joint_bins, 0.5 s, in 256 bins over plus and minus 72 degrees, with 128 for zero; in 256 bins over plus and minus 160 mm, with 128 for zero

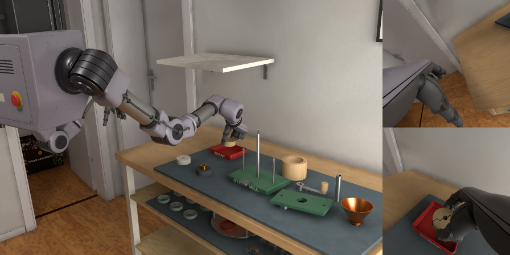R joints 43 4 57 22 -60 10, 719 -236 83, 4 42 -91, 99 -12 -1, 50, tips 15 14 124, 23 80 125, 5 79 125, -12 43 55, -28 40 51. L joints 21 2 108 2 -92 1, 555 282 150, 0 0 -100, -100 0 0, 96, tips 15 12 123, 26 -105 124, 5 -106 125, -16 -106 122, -40 -102 103. Torso joints 524. Base. Camera -636 -1012 641, 77 55 -30, 57 -82 -5

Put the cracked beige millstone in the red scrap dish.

131 126 119 125 134 130 94 128 128 128 128 128 128 128 128 128 128 128 128 128 128 128 128 128 128 128 128 128 255 128 128 128 128 128 128 128 128 128 128 128 128 128 128 128 128 128 128 128
